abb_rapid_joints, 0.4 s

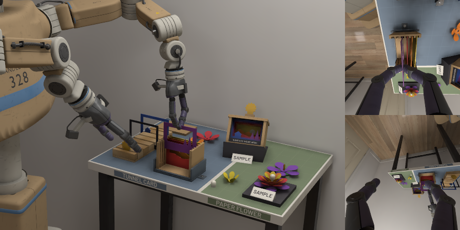R joints 117 45 -112 133 -46 -15 33, 405 -143 266, 45 44 -77, -77 64 -9, 102, tips 0 -60 146, 0 59 147. L joints 106 36 -116 91 -63 8 37, 468 276 164, 15 -10 -98, 32 95 -5, 0, tips 0 7 145, 0 -6 146. Torso joints 608. Base. Camera 784 -1397 807, -19 92 -34, 98 21 3
T_ROB_R: MoveAbsJ [116.9,45.2,-112.2,133.1,-46.0,-15.1,32.8], vmax, fine, tool0;
T_ROB_R: g_MoveTo 101.9;
T_ROB_R: Set_thumb [0.0,-59.6,146.3];
T_ROB_R: Set_index [0.0,58.9,146.7];
T_ROB_L: MoveAbsJ [105.6,36.0,-116.0,90.9,-63.0,8.3,37.3], vmax, fine, tool0;
T_ROB_L: g_MoveTo 0.0;
T_ROB_L: Set_thumb [0.0,7.4,145.2];
T_ROB_L: Set_index [0.0,-5.9,146.2];
Set_torso [608.4];
Set_base [0.0,0.0,0.0];

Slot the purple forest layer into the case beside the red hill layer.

T_ROB_R: MoveAbsJ [116.9,45.3,-112.2,133.2,-46.0,-15.1,32.8], vmax, fine, tool0;
T_ROB_R: g_MoveTo 102.4;
T_ROB_R: Set_thumb [0.0,-59.8,146.2];
T_ROB_R: Set_index [0.0,59.2,146.6];
T_ROB_L: MoveAbsJ [99.1,34.4,-117.1,86.8,-58.9,5.6,35.2], vmax, fine, tool0;
T_ROB_L: g_MoveTo 0.3;
T_ROB_L: Set_thumb [0.0,-2.3,140.5];
T_ROB_L: Set_index [0.0,8.4,138.8];
